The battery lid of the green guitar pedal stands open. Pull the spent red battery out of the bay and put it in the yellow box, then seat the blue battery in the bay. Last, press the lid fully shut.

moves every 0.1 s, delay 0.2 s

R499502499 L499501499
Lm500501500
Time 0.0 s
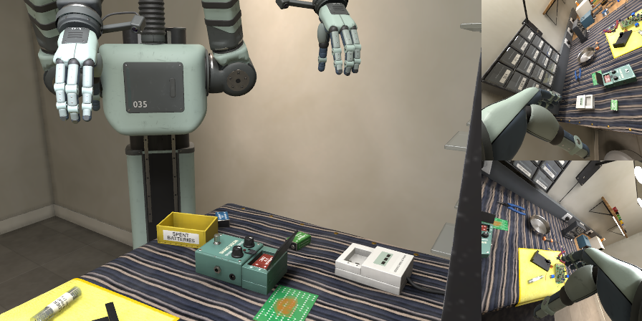C515 R445521397499600501516501401081t513490603i518589604m503590605r489590602e395452470 L543507441501600500483500599081t513510603i518411604m503411605r489410602e483448496

Li498500500m500516499r500509501
R499501498 Li497500500m500537488r500536496
Li496500500m501547468r502554473
Li497500500m502535463r502544457
Lr502521462
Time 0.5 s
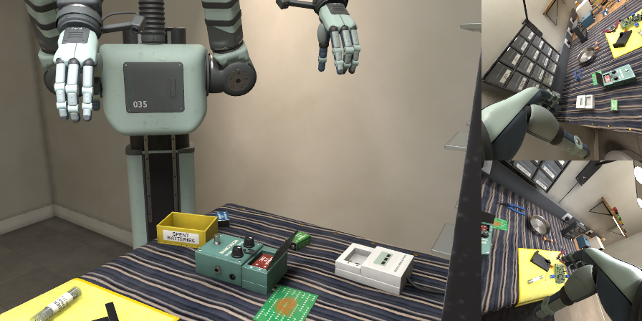C515 R445521397499600501516501401081t513490603i518589604m503590605r489590602e395452470 L543507441501600500483500599069t513510603i515411604m504448593r489447597e483448497

Li499500500
Lm500501494
Lm500500496r500499496
L493509489501504499500t500497501i500503501m500500497
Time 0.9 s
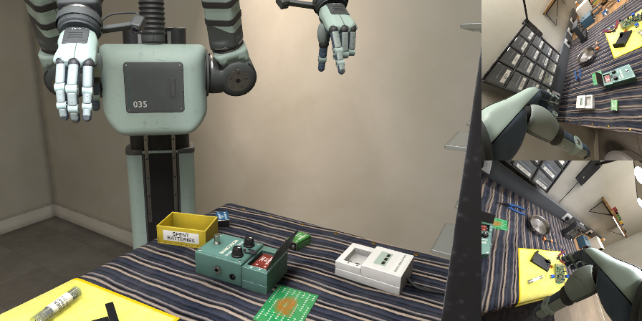C515 R445521397499600501516501401081t513490603i518589604m503590605r489590602e395452470 L543507441501600500483500599061t513511603i513411604m505464566r491467559e483448497

L484523476503510498500t500495501i500504501
L478532467504514498500t500496501i500504501r500500499
L477534465504515497500t500496501i500504501
L478534466504514497500t500496500i500504500e509510482
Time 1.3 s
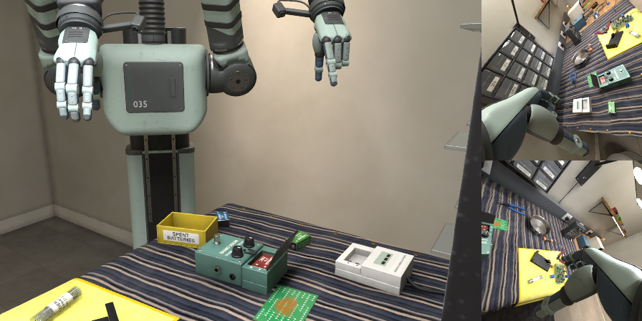C515 R445521397499600501516501401081t513490603i518589604m503590605r489590602e395452470 L537515433503600504496496600055t513506604i513415605m505463563r491466556e484451490

L477533467503514497500t500487502i500513502m500500499r500500499e510510483
L477533468503515497500t500499500i500501500e512511483
L478534468503515497500t499500500i499500500e516510486
L478535468502514496500t500487500i500513500m500500499r500500499e516512484
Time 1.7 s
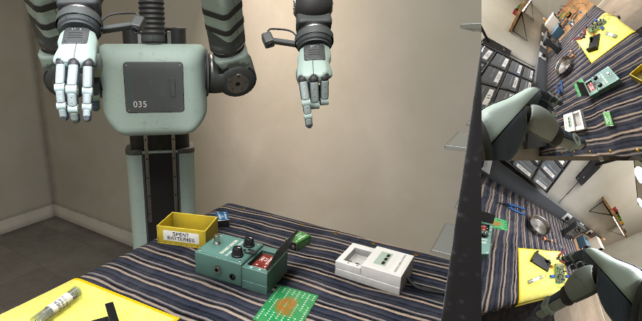C515 R445521397499600500516501401081t513490603i518589604m503590605r489590602e395452470 L528530419509599508518490598042t513498606i513424606m505463562r491466555e486457481

L478535468502514496500t500502499i500499499m500500501r500500501
L479537470502513497500t500497500i500503500m500500501r500500501
L481540473502512497500t500507499i500491499
L484543478501510497500t500504499
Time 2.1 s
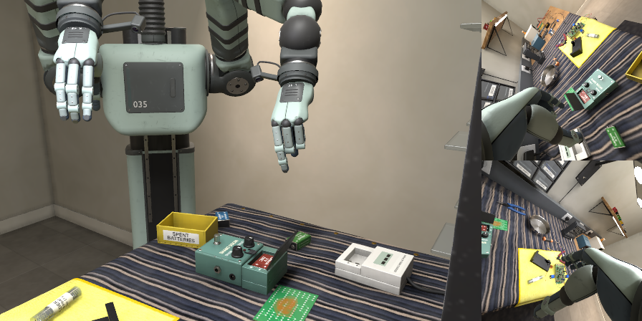C515 R445521397499600501516501401081t513490603i518589604m503590605r489590602e395452470 L519545405516598509538485591040t513497605i513425606m505464562r491467555e490465472

L489546484500507498500e509523483
L494544491500504499500e511519487
L498536496
L499524499
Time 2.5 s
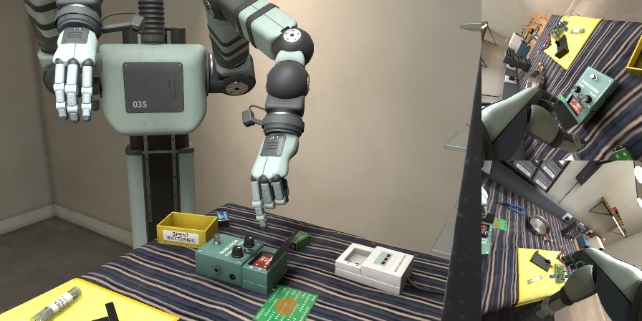C515 R445521396499600501516501401081t513490603i518589604m503590605r489590602e395452470 L514564398520598508548483586046t513501604i513420605m505463563r491466556e492476464

hold
L499502499
hold
hold
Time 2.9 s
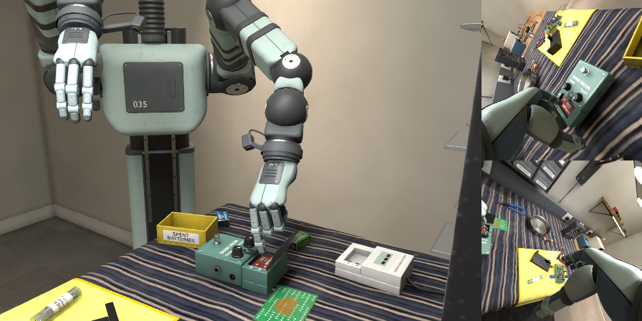C515 R445521397499600501516501401081t513490603i518589604m503590605r489590602e395452470 L514570398520598508548483586047t513501604i513420605m505463563r491466556e492480462

hold
L499502498
hold
L499502498
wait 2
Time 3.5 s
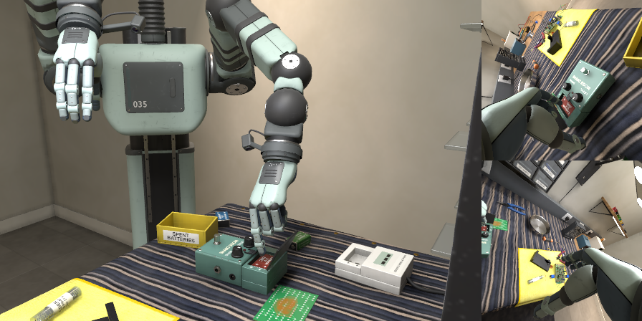C515 R445521397499600501516501401081t513490603i518589604m503590605r489590602e395452470 L514570398520598508548483586047t513501604i513420605m505463563r491466556e492480462

L499502498
L499506496
L500510494500501500500
L500512495
L499511497
L499511499
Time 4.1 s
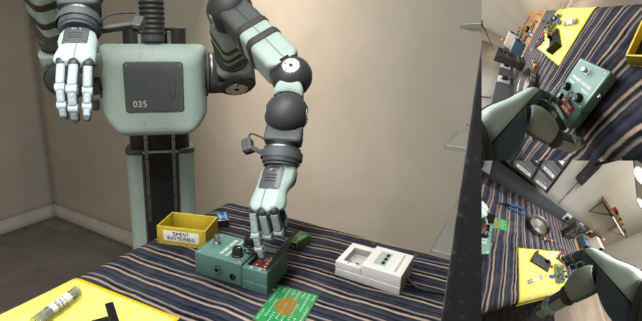C515 R445521397499600501516501401081t513490603i518589604m503590605r489590602e395452470 L514573397520598508548483586047t513501604i513420605m505463563r491466556e493482461

L499515500
L500515500
hold
Li502497500
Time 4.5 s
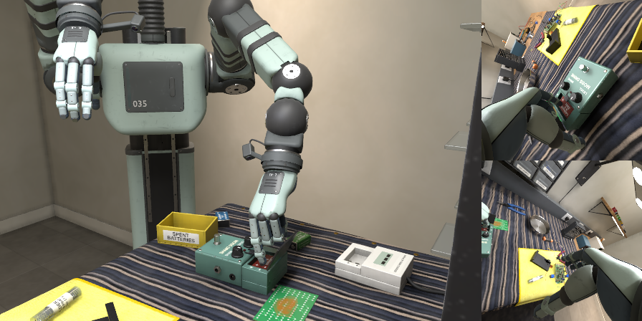C515 R444520397499600500516500401081t513490603i518589604m503590605r489590602e395452470 L514574396520598505549486586046t513501604i511422605m505463563r491466556e494483460

hold
R500502497 Lt500501500i502495499
L500515500t500504500i502491499
Lt500507500i502486498
L499514499t500508499i503482496
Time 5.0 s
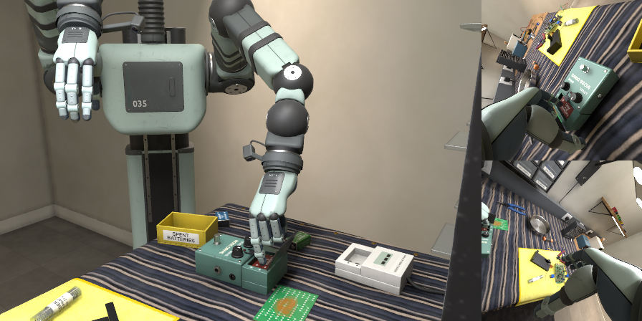C515 R445521397499600500516500401081t513490603i518589604m503590605r489590602e395452470 L514574396519598504549487586046t513502604i512423605m505463563r491466556e494483460

L498515497i503481494
L497513496
L497511497
Li502493498
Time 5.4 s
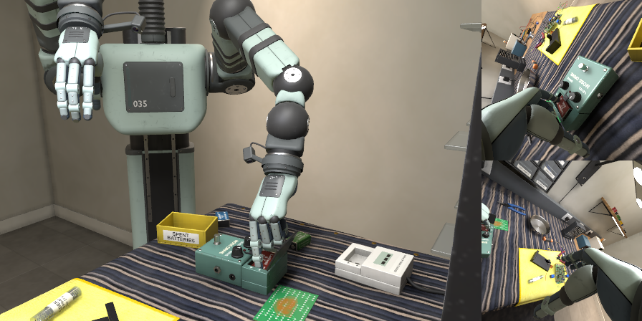C515 R445521397499600500516501401081t513490603i518589604m503590605r489590602e395452470 L514575396519598505549486586060t513510603i513412603m505463563r491466556e494484460

Li502494498
Li502496499
Li502497500
Li502498500
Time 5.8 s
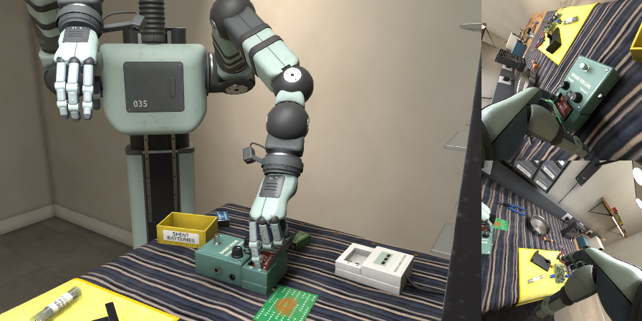C515 R445521397499600500516500401081t513490603i518589604m503590605r489590602e395452470 L514575395519598505549486586059t512510603i513414603m505463563r491466556e494484460

Li502499500
L498511500i502500500
R500502497 Li502500501
Li502501501
